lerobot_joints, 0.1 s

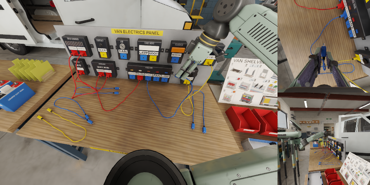R joints 80 112 -67 98 127 -97 -42, 649 -131 253, 8 25 -97, 95 -32 -1, 13. Torso joints 600. Base. Head 8 46. Camera 235 12 531, 69 10 -72, 15 -99 0
{"j1.pos": 79.8, "j2.pos": 111.6, "j3.pos": -66.7, "j4.pos": 98.4, "j5.pos": 126.9, "j6.pos": -97.2, "j7.pos": -41.7, "grip.pos": 11, "t1.pos": 599.8, "forward.pos": 0.0, "left.pos": 0.0, "turn_left.pos": 0.0, "pan.pos": 8.4, "tilt.pos": 46.0}

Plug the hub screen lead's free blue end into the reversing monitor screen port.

{"j1.pos": 81.2, "j2.pos": 111.1, "j3.pos": -67.1, "j4.pos": 96.5, "j5.pos": 122.3, "j6.pos": -95.4, "j7.pos": -26.6, "grip.pos": 0, "t1.pos": 599.9, "forward.pos": 0.1, "left.pos": 0.0, "turn_left.pos": 0.0, "pan.pos": 8.4, "tilt.pos": 46.0}
